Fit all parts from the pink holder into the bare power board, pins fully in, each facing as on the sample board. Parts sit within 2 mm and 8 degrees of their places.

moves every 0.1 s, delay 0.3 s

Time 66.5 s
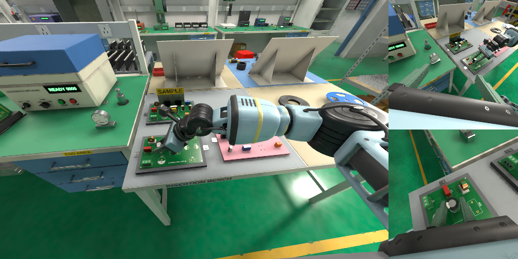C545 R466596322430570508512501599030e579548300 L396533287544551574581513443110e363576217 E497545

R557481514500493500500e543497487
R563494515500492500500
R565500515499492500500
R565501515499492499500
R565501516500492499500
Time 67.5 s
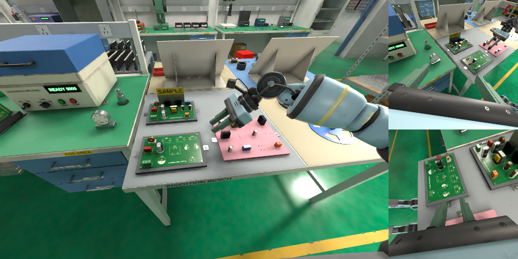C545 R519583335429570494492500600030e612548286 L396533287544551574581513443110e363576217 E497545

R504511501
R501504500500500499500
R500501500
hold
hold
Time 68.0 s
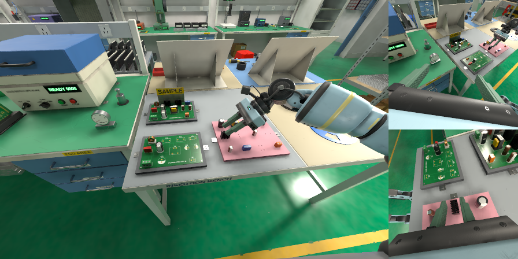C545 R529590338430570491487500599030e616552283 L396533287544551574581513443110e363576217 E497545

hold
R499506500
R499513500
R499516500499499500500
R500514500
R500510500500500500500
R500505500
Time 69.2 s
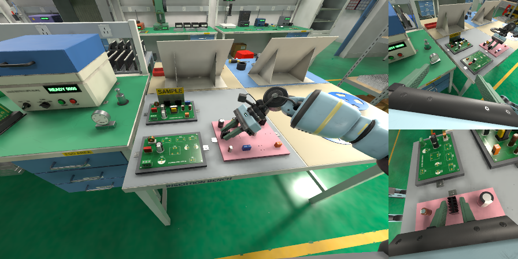C545 R529597338430571490486501599030e615555283 L396533287544551574581513443110e363576217 E497545

hold
hold
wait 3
R500490500
R498478500
R491465499
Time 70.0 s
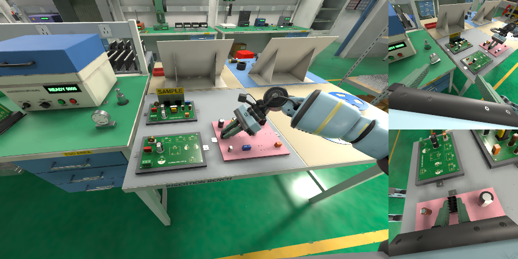C545 R529597338430571490486501599018e615555283 L396533287544551574581513443110e363576217 E497545

R479460498e492480509
R462469497
R448484496
R441495496
R440498496
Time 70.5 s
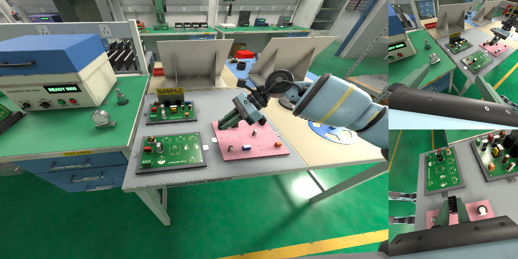C545 R523582338430571490487501599018e614549285 L396533287544551574581513443110e363576217 E497545

R441500495e460495519
R441500495
R442503496
R445508495
R459517497
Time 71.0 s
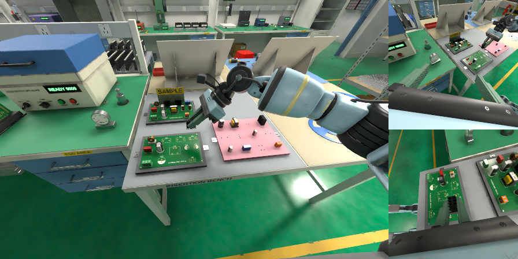C545 R491580335430571489486501599018e595546295 L396533287544551574581513443110e363576217 E497545

R474525498
R489525499
R497519500
R500512500
R501508500
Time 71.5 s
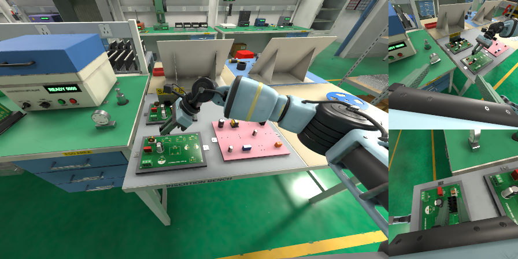C545 R469588333430571490486501599018e576548300 L396533287544551574581513443110e363576217 E497545

R501505500
hold
R500501500
hold
hold
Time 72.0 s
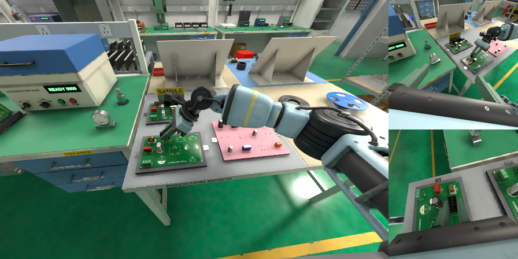C545 R469593333430571490486501599018e575552300 L396533287544551574581513443110e363576217 E497545

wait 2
R500501500
R500503501
R500503501
R500503500
R500503500
R500503500
R500503500
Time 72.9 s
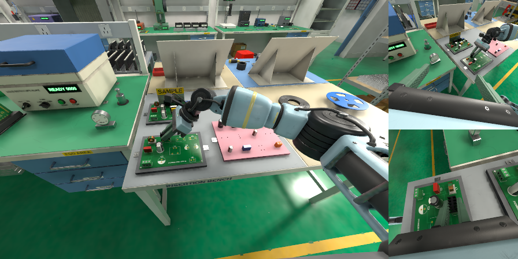C545 R469594333430571490486501599018e575553300 L396533287544551574581513443110e363576217 E497545

R500504500
R500505500
R500505500
R500503500
hold
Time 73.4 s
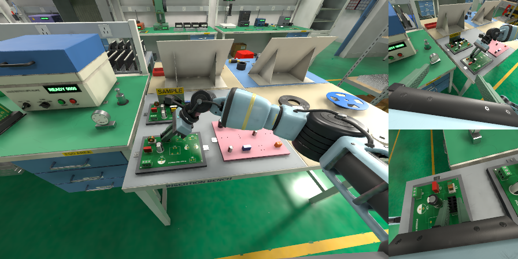C545 R469596333430571490486501599018e574554300 L396533287544551574581513443110e363576217 E497545

hold
R500503500500500500510
R500503500500500500507
hold
hold
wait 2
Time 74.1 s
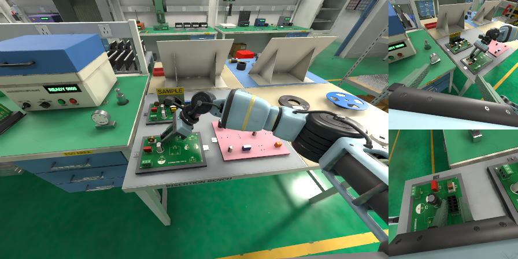C545 R469597333430571490486501599026e574555300 L396533287544551574581513443110e363576217 E497545

R500486500
R504472501500501500500
R520465506500508500500e523474499
R538467512500517500500
R553478517500523500500
R561492518500526500506
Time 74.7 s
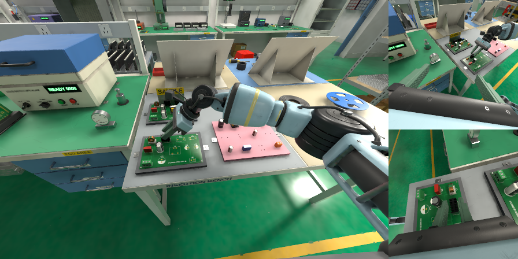C545 R471590333430571491488501599025e576552300 L396533287544551574581513443110e364576217 E497545

R564499519500527500500
R565500520500528501500
R565500520499528501500e543489474
R566500519499528500500e537489474
R566500518500528499500e533495474
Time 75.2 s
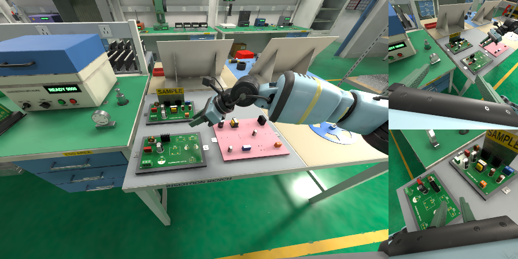C545 R501582343433571524533500594031e602540293 L396533287544551574581513443110e364576217 E497545

R567500519500528500500e530498474
R568501518500528500500e526500475
R567499518500528500500e522500477
R567500517500528500500e516500481
R566503516499528499500
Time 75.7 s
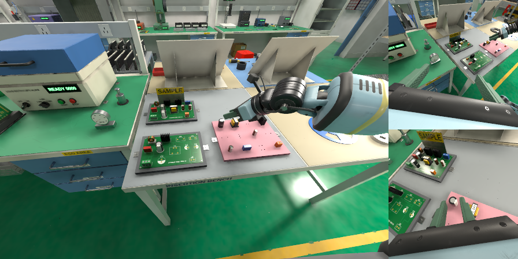C545 R537582354454571554576501565031e622536278 L396532287544551574581513443110e363575217 E497545

R558508514500524499500
R547515511500519500500
R529516507500512500500
R513516503500506500500
R504511501
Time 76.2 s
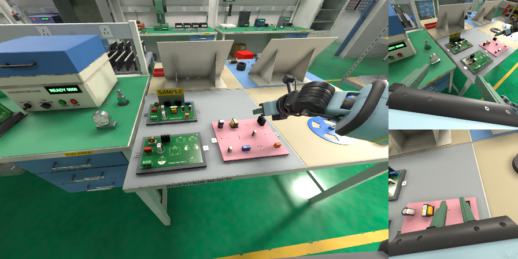C545 R570586363484571569598501522031e631539269 L396534287544551574581513443110e364577217 E497545

hold
hold
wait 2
R500506499500501499500
R500513499
R500517499e499503502
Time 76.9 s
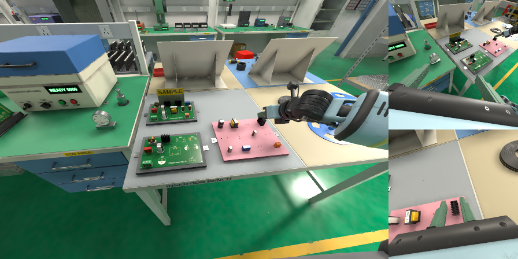C545 R576591364490571570599501514031e632542268 L396534287544551574581513443110e364577217 E497545

R500515500
R499509500
R500504500
hold
hold
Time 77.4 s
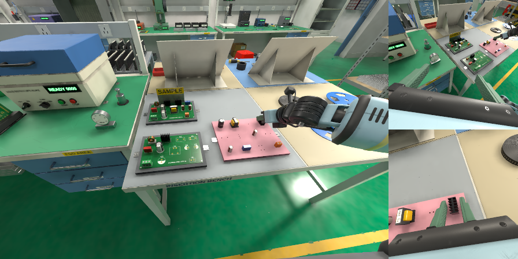C545 R576596364491571570599500513031e631542268 L396533287544551574581513443110e363576217 E497545

R500500499500500500469
hold
R500500500
hold
hold
